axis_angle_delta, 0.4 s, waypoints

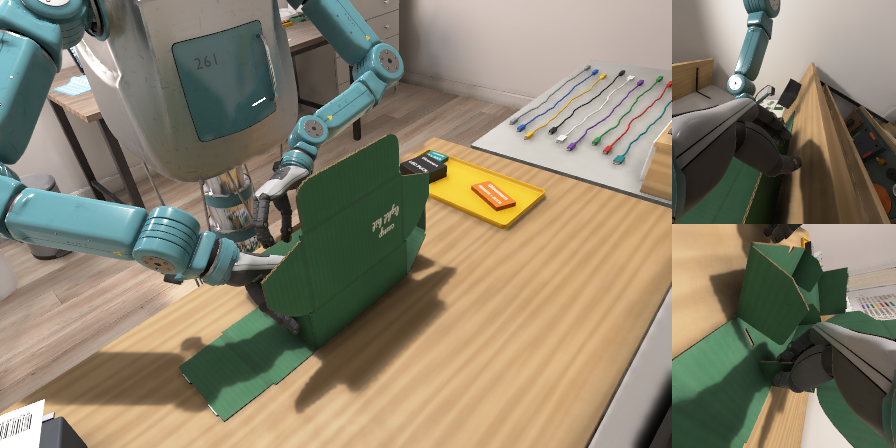R 522 -214 32, 57 -1 -82, 3 100 0, 0, tips 10 38 124, 22 50 124, 4 51 125. L 348 -109 34, 40 -39 -83, -14 87 -48, 30, tips 15 -24 125, 21 -69 126, 4 -69 126. Base. Camera 901 -465 537, -59 54 -60, 72 69 -8

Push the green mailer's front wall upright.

right position: -0.1 -0.2 -1.2; rotation: -0.43 0.90 0.08 1.1; thumb: 0.6 1.9 -0.7; index: -0.2 -0.8 -0.3; middle: 0.1 -0.6 -0.3
left position: 3.0 -0.8 2.0; rotation: 0.39 0.89 -0.22 0.1; thumb: 0.0 0.1 0.0; index: 0.0 -0.1 0.0; middle: 0.0 0.0 -0.1
